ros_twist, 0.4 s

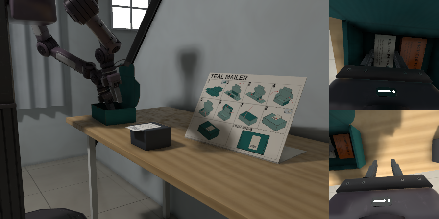R 344 -228 142, 26 -3 -97, -9 -100 0, 40. L 437 40 32, 34 -3 -94, -9 -100 0, 57. Base. Camera -241 -1481 329, 55 82 -17, 83 -56 0

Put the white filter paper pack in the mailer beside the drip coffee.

right_twist: {linear: {x: 0.000, y: 0.000, z: 0.000}, angular: {x: 0.00, y: 0.00, z: 0.00}}
right_gripper: {position: 0.040}
left_twist: {linear: {x: 0.000, y: 0.000, z: -0.028}, angular: {x: 0.01, y: 0.00, z: 0.00}}
left_gripper: {position: 0.072}
cmd_vel: {linear: {x: 0.000, y: 0.000}, angular: {z: 0.000}}
